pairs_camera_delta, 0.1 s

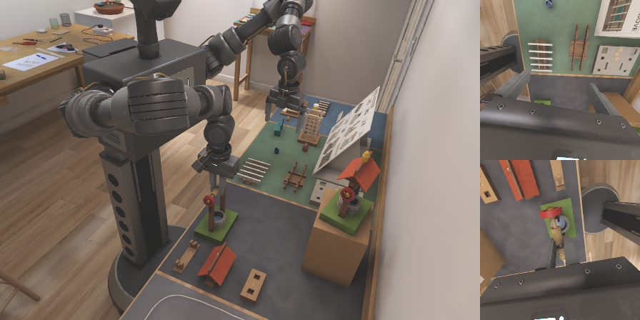R -67 86 971, -7 80 59, -92 -28 28, 16. L 149 -129 1138, -6 80 60, 83 37 -41, 110. Base. Camera 823, 6 -80 -60

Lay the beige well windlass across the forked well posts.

R: position x=+1 y=+0 z=+2 rotation rx=+0.2 ry=+0.1 rz=-0.2 grip=-7 | L: position x=+0 y=+0 z=-1 | base forward=+0 left=+0 turn_left=+0.0
